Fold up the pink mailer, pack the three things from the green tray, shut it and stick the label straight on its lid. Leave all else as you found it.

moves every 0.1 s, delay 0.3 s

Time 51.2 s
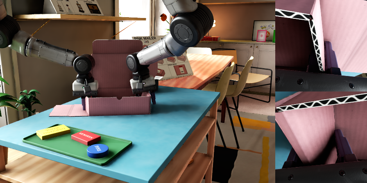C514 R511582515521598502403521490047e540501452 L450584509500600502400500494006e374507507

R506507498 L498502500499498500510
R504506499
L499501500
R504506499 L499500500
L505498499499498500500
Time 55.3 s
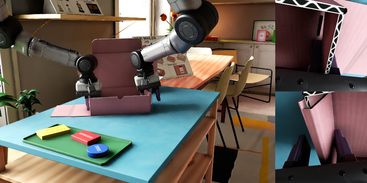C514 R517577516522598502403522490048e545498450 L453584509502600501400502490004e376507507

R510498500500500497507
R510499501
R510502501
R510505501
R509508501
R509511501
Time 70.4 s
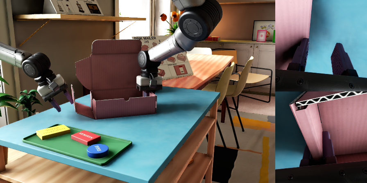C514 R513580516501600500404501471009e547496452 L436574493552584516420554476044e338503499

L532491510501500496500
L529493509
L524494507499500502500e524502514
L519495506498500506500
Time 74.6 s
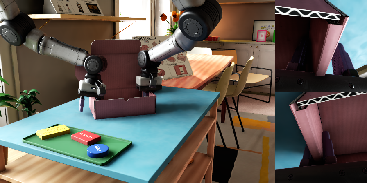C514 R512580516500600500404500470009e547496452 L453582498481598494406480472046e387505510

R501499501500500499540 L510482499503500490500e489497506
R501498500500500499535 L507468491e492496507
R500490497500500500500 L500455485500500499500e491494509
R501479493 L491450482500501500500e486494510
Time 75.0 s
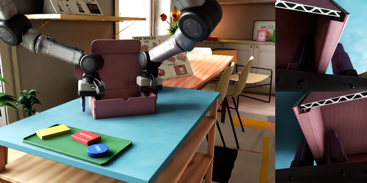C514 R513580516500600500404500470039e547496452 L456581499496600499404496471045e382504512

R500467487 L471457483500506500500e472493512
R498461480500502500500 L453470485500513500500e458491514
R494463471500510500500 L440479489500520500500e450486517
R491470465500519500500 L440481493499524500500e450480519
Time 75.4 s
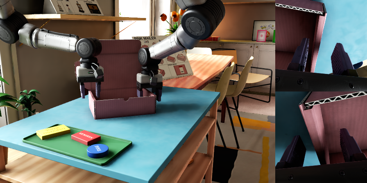C514 R513574514500600500404500470070e551493449 L455562493499600499404498473045e376502516

R491480466500524500500 L451472505499526500500e459472525
R492488474500524500500 L468460519500526500500e473465532
R495495486500515500500 L489453532500526500500e490461537
R498498495500506500500 L504450538500526500500e503459538
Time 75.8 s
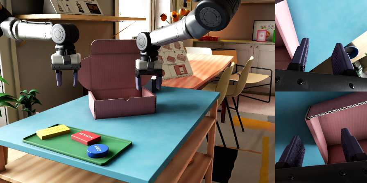C514 R511560502500600500401500488070e557487438 L431552489499600499400499501045e356494524

L511451538500526500500e509457537
L511455535500526499500
L508464528499526500500
L506474521500524500500
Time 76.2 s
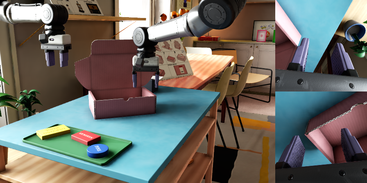C514 R509557496501600500400500506070e557487434 L428533502499600500407499538045e356477539

L504486511500515500500
L502495503500506500500
L500500500
hold
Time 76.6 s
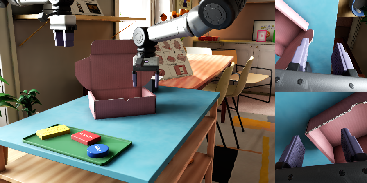C514 R509557497500600500400500506070e557487434 L431519512500600500426500567045e357465547

R499500499500501500522
R494501492500505500500
R486501482500509500500
R477502469500511501500
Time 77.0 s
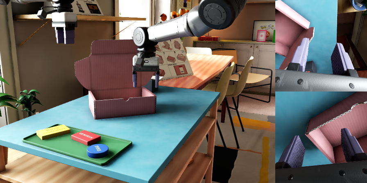C514 R509557496500600500400500506070e557487434 L431519513500600500427500569045e358465547

R470503460500512500500
R466503454499512500500
R464503452500512500500
R463503451500512500500
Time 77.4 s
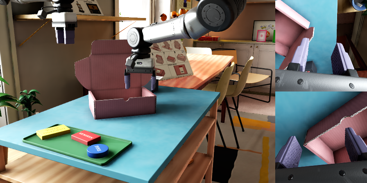C514 R500558485500600500402500521092e553490427 L431519513500600500427500569045e358465547

R463503451500512500500e479506468
R463502451500512500500e478505467
R464502452500512500500
R463503451500512500500
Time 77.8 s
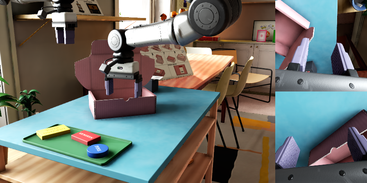C514 R485559465500600500407500538092e545493413 L431519513500600500427500569045e358465547

R463505452500512500500
R468514457500512500500
R474523464500511500500e475500477
R484527478500508500500
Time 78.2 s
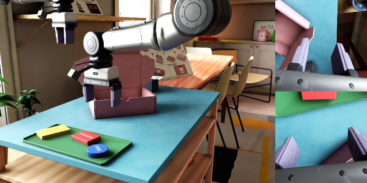C514 R470561445500600500416500554092e533494398 L431519513500600500427500569045e358465547

R493525491500504501500
R498516498
hold
hold
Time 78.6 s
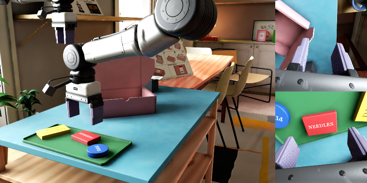C514 R462571435500600500423500563092e525495392 L431519513500600500427500569045e358465547

hold
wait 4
R502510502
R502521502
R502527502
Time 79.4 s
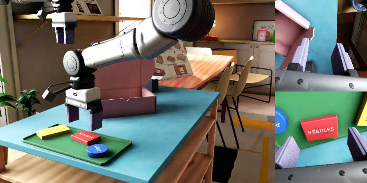C514 R462572435500600500423500563092e525495392 L431519513500600500427500569045e358465547

R500525501
R500516501
R500506500
hold
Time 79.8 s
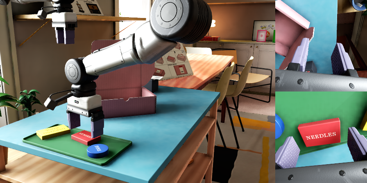C514 R463580435500600500422500563092e522498394 L431519513500600500427500569045e358465547

hold
hold
hold
R500500500500500500497
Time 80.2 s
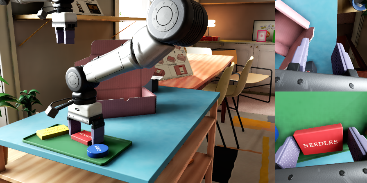C514 R463583435500600500423500563092e522498394 L431519513500600500427500569045e358465547

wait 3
R500500500500500500497
hold
R500500500500500500497
hold
R500500500500500500497
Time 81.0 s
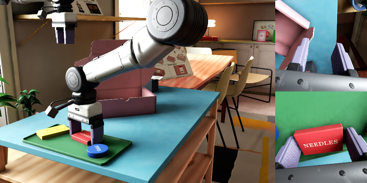C514 R463583435500600500423500563086e522498394 L431519513500600500427500569045e358465547

hold
R500500500500500500497
hold
R500500500500500500497
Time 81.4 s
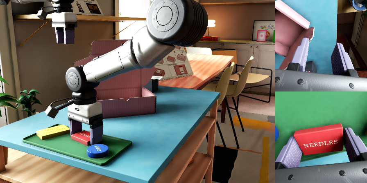C514 R463583435500600500423500563080e522498394 L431519513500600500427500569045e358465547

hold
R500500500500500500497
hold
R500500500500500500497
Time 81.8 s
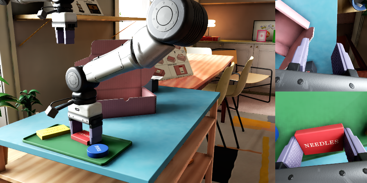C514 R463583435500600500423500563075e522498394 L431519513500600500427500569045e358465547

R500500500500500500497
R500500500500500500497
hold
R500500500500500500497
R500493500
R500481500500501500500e507496498
R502466503500504500500
R505453508500508500500
R510452521500512500500
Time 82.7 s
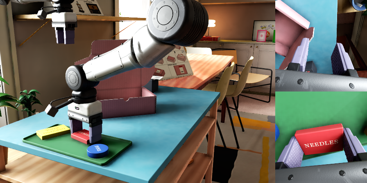C514 R462580435500600500423500564074e523497394 L431519513500600500427500569045e358465547

R517463538500513499500e508501509
R524476553500513499500
R528487561500513500500
R528493561500513500500
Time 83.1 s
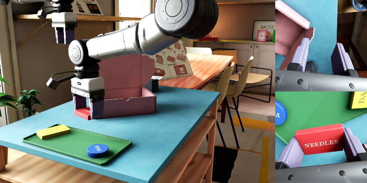C514 R467562443500600500433500574074e527494392 L431519512500600500427500569045e358465547

R528495560500513500500e502516534
R528495560500513500500e502515536
R529495560500513500500e501515538
R528496559500513500500e498514539
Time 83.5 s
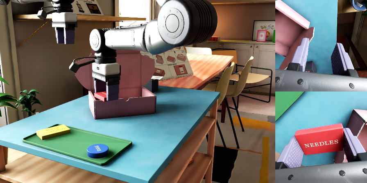C514 R478558468500600500448500585074e528501405 L431519512500600500427500569045e358465547

R527497560500513500500e497513540
R526506556501510499500 L500500500
R524521549501506499500
R518531535500503500500
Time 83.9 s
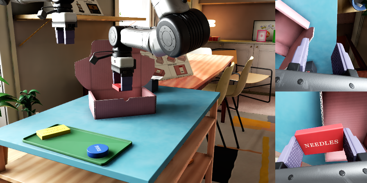C514 R490556493500600499465500594074e528506421 L431519513500600500427500569045e358465547

R510532520
R504524507
R502513501
R501503500
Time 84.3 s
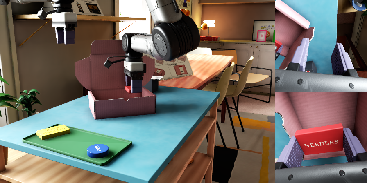C514 R498567509500600499471500596074e525509433 L431519513500600500427500569045e358465547

hold
hold
hold
hold
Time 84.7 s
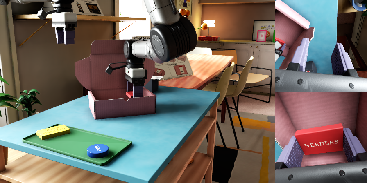C514 R498570509500600500471500596074e525510433 L431519513500600500427500569045e358465547

R500500499
hold
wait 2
R500509501
R500519502
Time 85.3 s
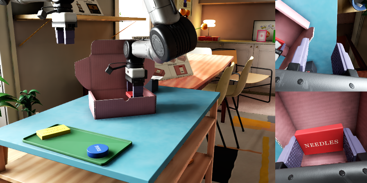C514 R498570509500600500471500596074e525510433 L431519513500600500427500569045e358465547

R500525502
R501524503
R505522503
R509517504
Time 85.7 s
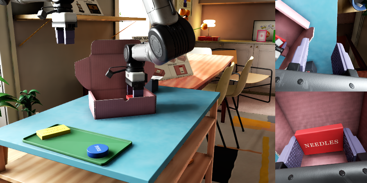C514 R498576510500600500471500596074e523511434 L431519513500600500427500569045e358465547

R507510503500501500500e503499505
hold
hold
hold
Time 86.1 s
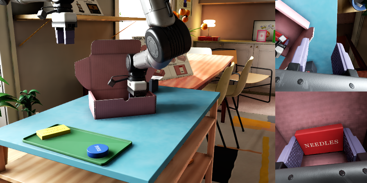C514 R501583511500600500471500596074e522511437 L431519513500600500427500569045e358465547

R500500499500500500509
hold
hold
hold
hold
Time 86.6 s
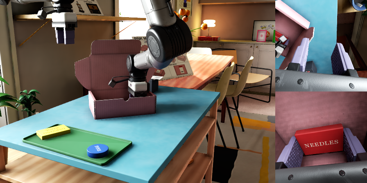C514 R501583511500600500471500596074e523511437 L431519513500600500427500569045e358465547

hold
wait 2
R497489499
R495475497
R493458494
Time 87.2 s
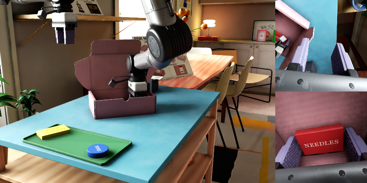C514 R501583511500600500471500596083e523511437 L431519513500600500427500569045e358465547

R491449491
R483448483500498500500
R474455473500496500500e504496482
R463474462499494500500e497498477
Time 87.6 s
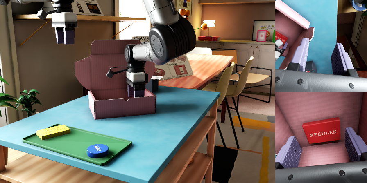C514 R498568509500600500471500596083e525510432 L431519513500600500427500569045e358465547

R456491455499493500500e489500474
R452502453499493500500e484501472
R452504453500492500500
R453504453500492500500
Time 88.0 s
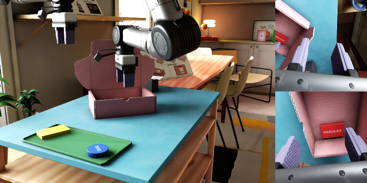C514 R484556495500600500464500593083e524509423 L431519513500600500427500569045e358465547

R454504453500492500500
R453504453500492500500e480499476
R453504454500492500500e480498478
R453504454500493501500e478498478
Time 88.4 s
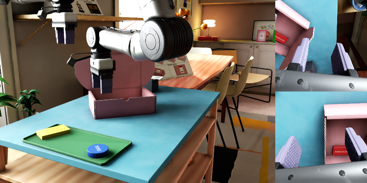C514 R465557475500600500454500589083e516509412 L431519513500600500427500569045e358465547

R454505454499493501500e477497479
R458513458499492500500e478498484
R465522464500492500500e481498490
R477528477e487500496
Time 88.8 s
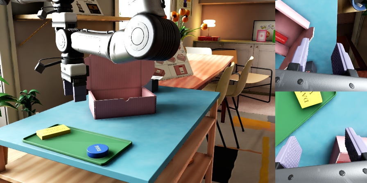C514 R445559456500600500445500583083e507508403 L431519513500600500427500569045e358465547

R490527489
R498518498
hold
hold
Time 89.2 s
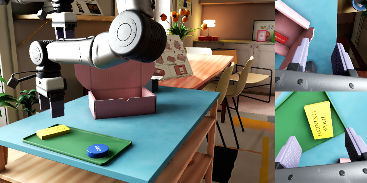C514 R434569445500600500439500579083e501507400 L431519512500600500427500569045e358465547

hold
hold
hold
R500500501
hold
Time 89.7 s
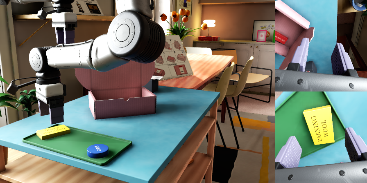C514 R435571445500600500439500579083e501508400 L431519513500600500427500569045e358465547

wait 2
R501511501500499500487
R502522501
R502527501
R501524500
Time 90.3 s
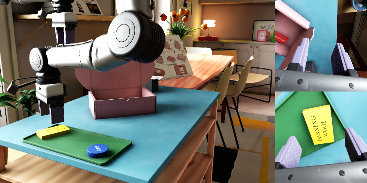C514 R434571446500600500439500579083e500508401 L431519513500600500427500569045e358465547

R500515500
hold
hold
R501500500
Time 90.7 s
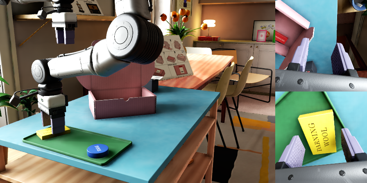C514 R435582446500600500438500579070e499509403 L431519513500600500427500569045e358465547

R501501500500500500497
hold
hold
hold
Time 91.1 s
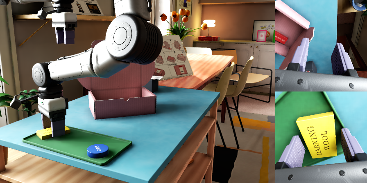C514 R435582446500600500438500579070e499509403 L431519513500600500427500569045e358465547

R500499500500500500497
hold
R500500500500500500497
hold
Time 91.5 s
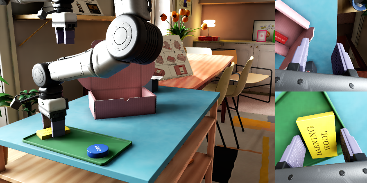C514 R435582446500600500438500579064e499509403 L431519513500600500427500569045e358465547

R500500500500500500497
hold
R500500500500500500497
hold
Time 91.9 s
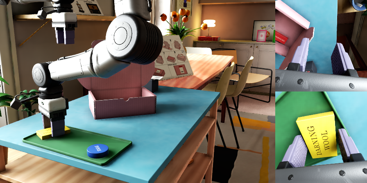C514 R435582446500600500438500579058e499509403 L431519513500600500427500569045e358465547

R500500500500500500497
hold
R500500500500500500497
hold
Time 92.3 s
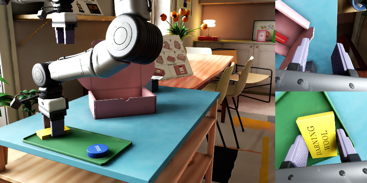C514 R435582446500600500438500579053e499509403 L431519513500600500427500569045e358465547

R500500500500500500497
R500500500500500500497
R500500500500500500497
R500500500500500500497
R500500500500500500497
R499498500500500500497
R499488500500498500500e505500501
R500474501500494500497
R505459505500484500500
R509451511500476500497
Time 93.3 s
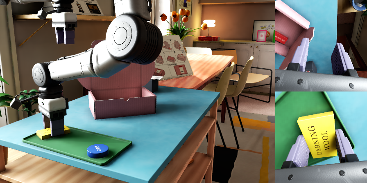C514 R435582446500600500438500579051e500509403 L431519513500600500427500569045e358465547

R520456526500471500500e528505528
R530468541500470499497e534506542
R538481551500470499500e538504550
R540490553500470500497e539499551
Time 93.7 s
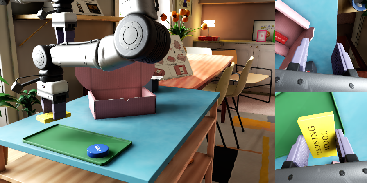C514 R438565449500600500421500561050e508509408 L431519512500600500427500569045e358465547

R541494553499470500500e539495551
R541495554500471500497e538490550
R540495554500471500500
R539498552500472500497
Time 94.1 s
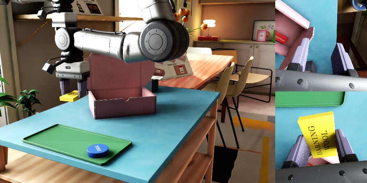C514 R453557469500600500402500521050e524509428 L431519513500600500427500569045e358465547

R533512547500477500500
R525526539500485500497
R513532524500493500500
R503529511500497500500
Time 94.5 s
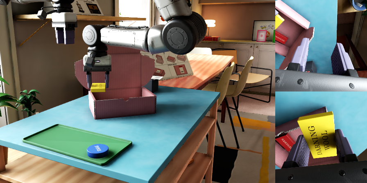C514 R470556491500600500402500481050e537503446 L431519513500600500427500569045e358465547

R499518502500499500497
R499507500
hold
R500500500500501500497
